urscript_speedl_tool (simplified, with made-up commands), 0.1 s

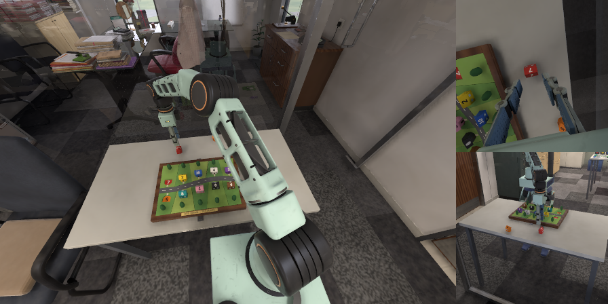R -268 589 576, 0 100 0, -18 0 98, 46. Base. Camera 1412, 0 77 64, 100 0 0

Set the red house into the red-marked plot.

speedl(in_tool([0.019, 0.007, 0.051, 0.00, 0.00, 0.00]), a=5)
rq_move(170)
set_base([0.000, 0.000, 0.00])
